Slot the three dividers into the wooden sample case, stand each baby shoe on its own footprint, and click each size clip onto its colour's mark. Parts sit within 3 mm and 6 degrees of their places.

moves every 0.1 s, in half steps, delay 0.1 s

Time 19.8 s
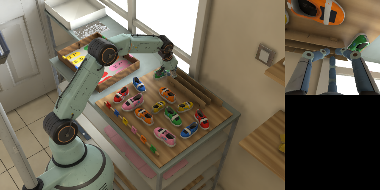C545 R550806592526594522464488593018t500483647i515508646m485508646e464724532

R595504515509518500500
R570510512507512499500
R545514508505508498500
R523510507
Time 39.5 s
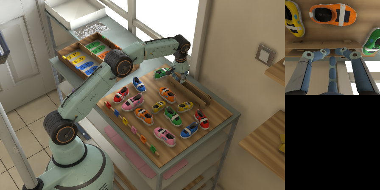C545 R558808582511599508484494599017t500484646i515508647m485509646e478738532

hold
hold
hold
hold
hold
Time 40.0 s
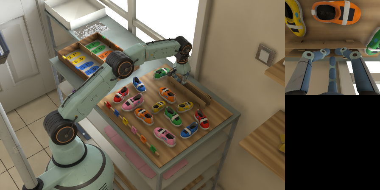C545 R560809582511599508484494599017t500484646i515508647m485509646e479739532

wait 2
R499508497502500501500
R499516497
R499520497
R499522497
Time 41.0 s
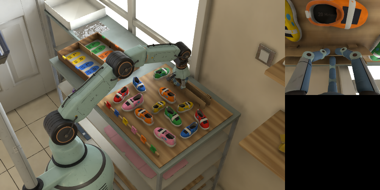C545 R559818581511599509484493599017t500484646i515508647m485509646e479740532

R500510500
hold
hold
Rt500505500i496498500m503498500
hold
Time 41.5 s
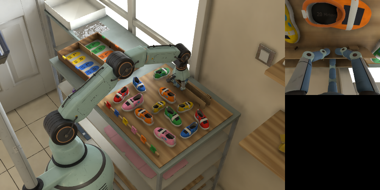C545 R559819581511599509484493599017t500484646i515508647m485509646e479741532

Ri495498500m504498500
Rt500505500i495498500m504498500
Rt500504500i495498500m504498500
Rt500505500i495497500m504498500
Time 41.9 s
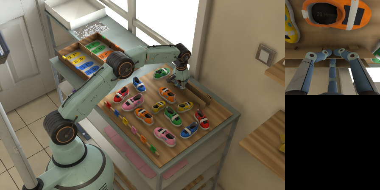C545 R559819581511599509484493599007t500490647i510506647m489506647e479741532

Rt500505500i495497500m499500500
Rt500502499i497498498m503498498
R500502500t500504497i493496495m507496496
Rt500504496m509495495
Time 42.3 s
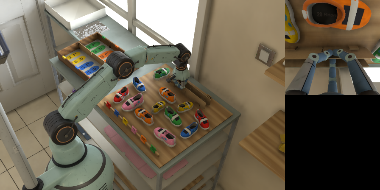C545 R559819581511599509484493599003t500492647i507504647m489507647e479741532

R500498500t500506497i492496495m509495496
R500492500
R500484500
R500480500
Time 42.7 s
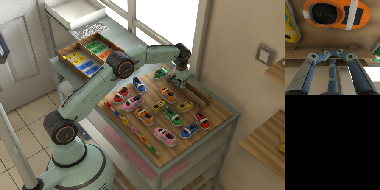C545 R559818581511599509484493599001t500493646i506503646m490506647e479740532

R500476500
R500470500
R498462499
R494452495
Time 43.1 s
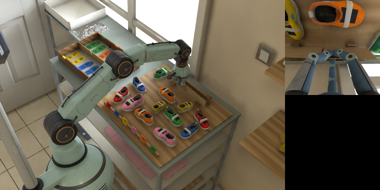C545 R559812581511599509484493599001t500493646i506503646m490506647e479739531

R491448491
R491450491
R494464495
R496484498
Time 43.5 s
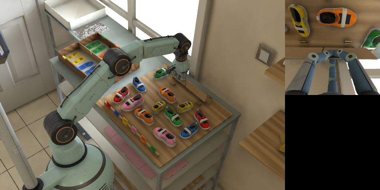C545 R558802579511599509484493599001t500493646i506503646m490506647e476734530

hold
hold
R485500508500494500500t500508496i490494494m511493494
R467500517498488499500t500515491i480489486m521488486
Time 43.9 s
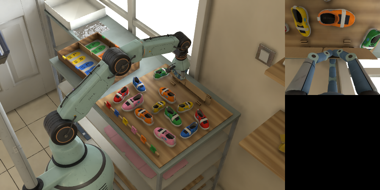C545 R557801579511599509484493598001t500493646i506503646m490506647e476733529

R444500528498482499500t500523484i471484475m530483475
R423500538496474498500t500525483i470483473m531482474
R404500547496468498500
R391500551496464498500m530482474
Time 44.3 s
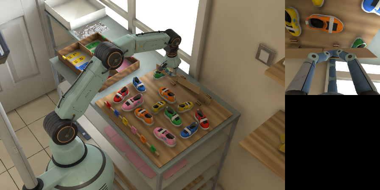C545 R543801586511599509468495595000t500494646i506503646m492505646e468727532

R383498552496462498500
R385498553496462500500
R387500554496462500500
R388500557496460500500
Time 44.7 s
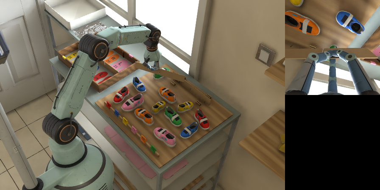C545 R518801598510599509442498582000t500494645i506503646m492505646e452719535

R390500558496460500500
R393500559496462498500
R394500562498462499500
R395500560497462501500
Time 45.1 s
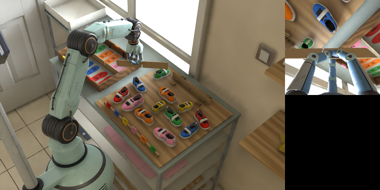C545 R494801612509599508421502561000t500494645i506503646m492505646e440716539

R392500558497460501500
R392498557497462501500
R392498557497462501500
R390500558497462501500
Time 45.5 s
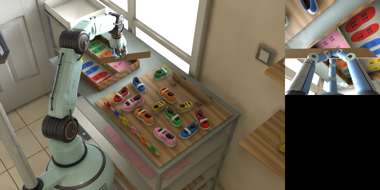C545 R474801623507599508408503539000t500494645i506503646m492505646e431717543

R388502557497462501500
R391502556497462501500
R390500558497460501500
R393500555496462503500
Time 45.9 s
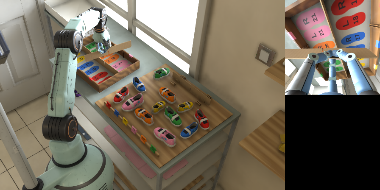C545 R446801637505600506400504507000t500494645i506503646m492505646e422722550

R405502549498466504500
R422506542499472502500
R444510528501480503500
R464514518501488503500
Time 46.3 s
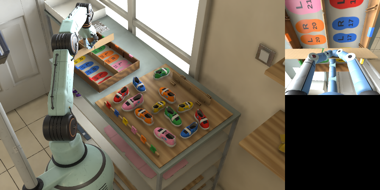C545 R427802648502600505402503483000t500494645i506503646m492505646e416732558

R481512511500494500500
R491508505500496500500
hold
R500500500
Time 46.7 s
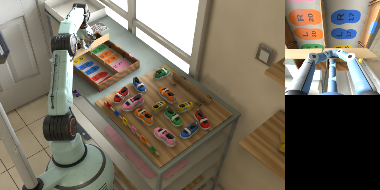C545 R423804650502600505402503478000t500494645i506503646m492505646e414736560

hold
hold
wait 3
R500508500502504501500
R502516501502506501500
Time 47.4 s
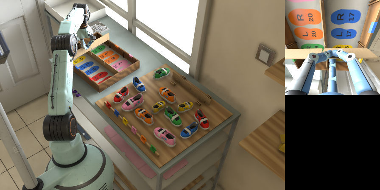C545 R423804650501600506402502478000t500494645i506503646m492505646e414736560

R502516501
R500514500
R500514500
R500514500
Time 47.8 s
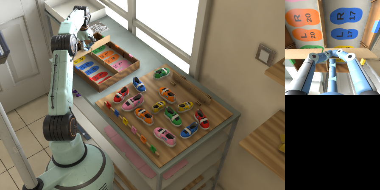C545 R423808650501600506402502481000t500494645i506503646m492505646e414736560

R497510496
R495504496
R497502496
R498506499499500502500
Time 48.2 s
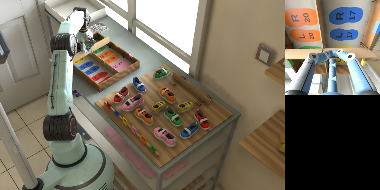C545 R422809649501600506402502481000t500494646i506503646m492505646e414735560

R501506503
R505504504499500502500
R504500502499500502500
R500500500
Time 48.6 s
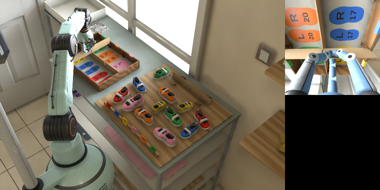C545 R423810650500600505402501481000t500494645i506503646m492505646e414736560

R500504500
R500506500
hold
hold
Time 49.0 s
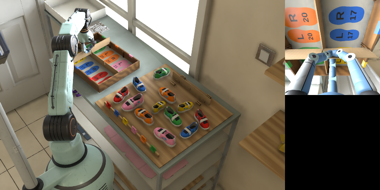C545 R423811650499600505402501481000t500494645i506503646m492505646e414737561

R500500500
hold
hold
R498500499
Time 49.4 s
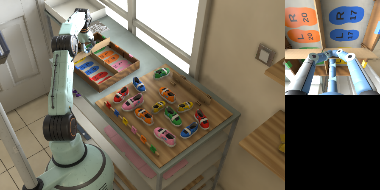C545 R423811650499600505402501481000t500494645i506503646m492505646e414737561

R496502498
R498504499
R502506501
R502506501
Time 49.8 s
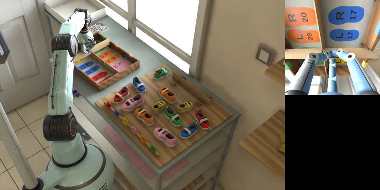C545 R423812649499600505402501481000t500494646i505502646m492505646e414737560

R500504500
R498506499
R500506500
R500504500
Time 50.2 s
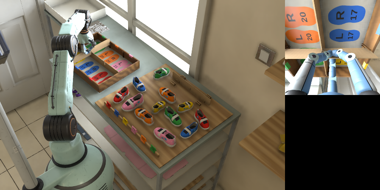C545 R422813649499600505402501481000t500494646i506502646m492505646e414737561

R500502500
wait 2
R502502501
R502504501
R498506499
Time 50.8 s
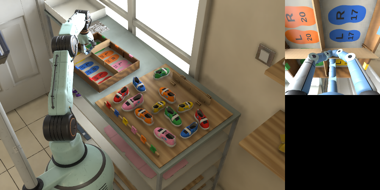C545 R423814650499600505402501481000t500494646i506503646m492505646e414737561

R497508496
R500508500
R502508501
R500508500
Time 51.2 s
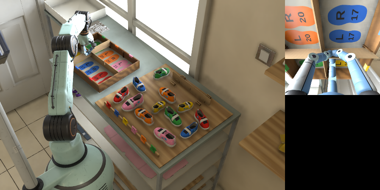C545 R423815649499600505402500481000t500494646i506502646m492505646e414738561

R496508498
R500510500
R504510502
R500510500
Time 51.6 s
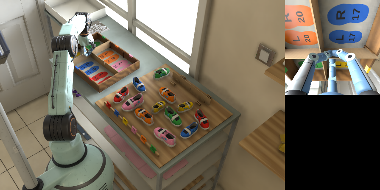C545 R423817649499600505402501481000t500494646i506502646m492505646e414738561

R497508496
R496508498
R500508500
hold
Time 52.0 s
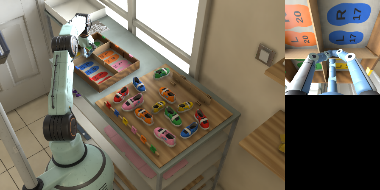C545 R423819649500600505402501481000t500494646i505502646m492505646e414738561

R500502500
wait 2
Rt500513493i483491489m517490489
Rt500501500i499500500m501500500
Rt500498500i502501500m498501500
Rt500496500i503502500m497502500
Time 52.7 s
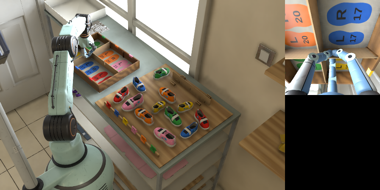C545 R423819649499600505402501480001t500493646i507503647m490506647e414739562

Rt500492499i507504499m494503499
Rt500492500i506504500m494504500
Ri506504500m496502500
Rm499500501
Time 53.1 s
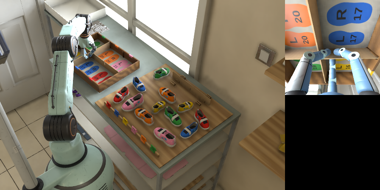C545 R423820649499600505402500481015t500485646i512506646m485509646e414739562

R500492500m501499500
R500478500
R500462500
R500448500
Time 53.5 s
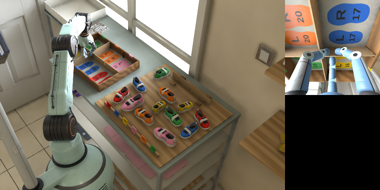C545 R422817649499600505402501481018t500483646i515508646m485509647e414738561

R508448497500502500500
R524458492500508500500
R546474483501514498500
R570490470501522498500
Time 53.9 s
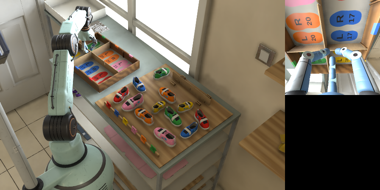C545 R426807648500600506401501485018t500483646i515508646m485508646e415735559

R593498461501530498500
R607500454504534497500
R615500451504538497500
R620498450504540497500
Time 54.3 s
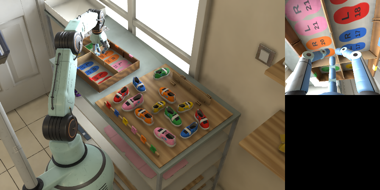C545 R447806639503600508400502508018t500483646i515508646m485508646e421727553

R620500450504538495500
R618500449504538495500
R618500450504538497500
R618500450504538497500
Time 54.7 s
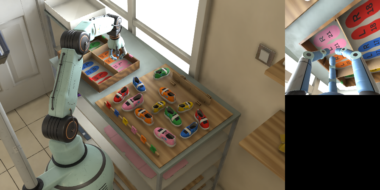C545 R474806627507599510407503537018t500483646i515508646m485508646e430721547

R618500450505538498500
R618500449506538496500
R618500450506538496500
R618500450507538499500
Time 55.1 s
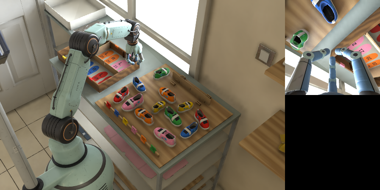C545 R500806616511599511422502562018t500483646i515508646m485508646e441720543

R618502450507536499500
R620500450508536497500
R619500451508538497500
R619500451509538500500
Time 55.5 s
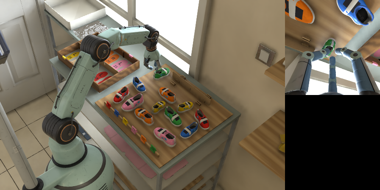C545 R526806605515598514442498581018t500483646i515508646m485508646e453723539

R618502450509538500500
R620502450509538500500
R609502455510534498500
R595504460508530497500
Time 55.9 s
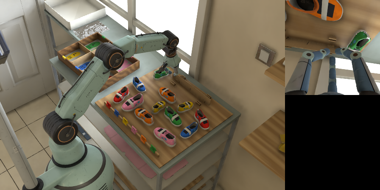C545 R552806594518597515468491594018t500483646i515508646m485508646e468731535

R572508471507522499500
R548514479504514500500
R530514488503510499500
R515508496
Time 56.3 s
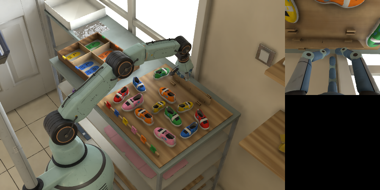C545 R566808588521596517482487598018t500483646i515508646m485508646e479740532

R505504498
hold
hold
R500500500
hold
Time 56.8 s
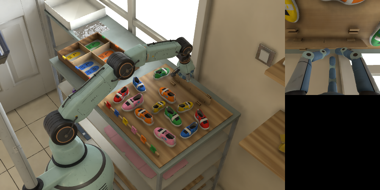C545 R567809587522596517483487598018t500483646i515508646m485508646e480741532

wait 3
R500508500
R498518499
R497520501502500501500
R497516501
R500524500
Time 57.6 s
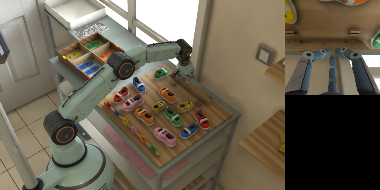C545 R567812587521596517483486598018t500483646i515508646m485508646e480741532

R500532500
R500530500
R500520500
hold
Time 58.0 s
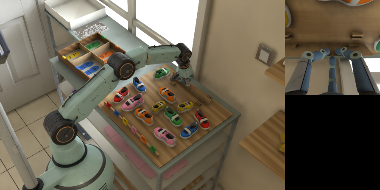C545 R567818587521596517483486598018t500483646i515508646m485508646e480742532

hold
hold
Rt500504500i497498500m504498500
hold
Rt500504500i496498500m504498500
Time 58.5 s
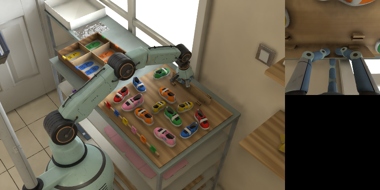C545 R567819587521596518483486598017t500484646i515508646m486508646e480743533

Rt500504500i496498500m504497500
Rt500504500i496498500m504498500
Rt500504500i496498500m504497500
Rt500505500i496498500m500500499
